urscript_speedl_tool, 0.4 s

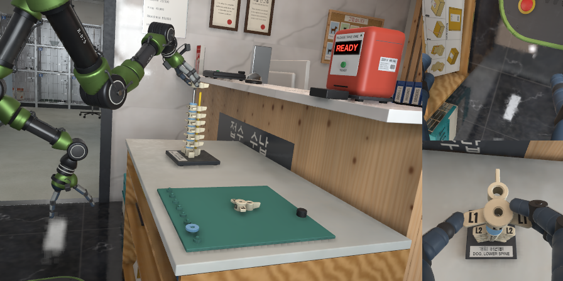R -69 56 1357, 67 70 26, 45 -10 -89, 59, tips 0 -39 145, 12 27 145, -12 48 146. L -482 570 1211, 22 97 10, -87 24 -42, 126, tips 0 75 145, 12 -74 147, -12 -74 147. Base. Camera 1118, 2 21 98, 100 -9 0

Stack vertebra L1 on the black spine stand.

speedl(in_tool([-0.070, -0.007, 0.069, 0.00, 0.00, 0.00]), a=5) # right
rq_move(165) # right
set_thumb([0.000, 0.000, 0.000]) # right
set_index([0.000, 0.000, 0.000]) # right
set_middle([0.000, 0.000, 0.000]) # right
speedl(in_tool([0.000, 0.000, 0.000, 0.00, 0.00, 0.00]), a=5) # left
rq_move(0) # left
set_thumb([0.000, 0.000, 0.000]) # left
set_index([0.000, 0.000, 0.000]) # left
set_middle([0.000, 0.000, 0.000]) # left
set_base([0.000, 0.000, 0.000])
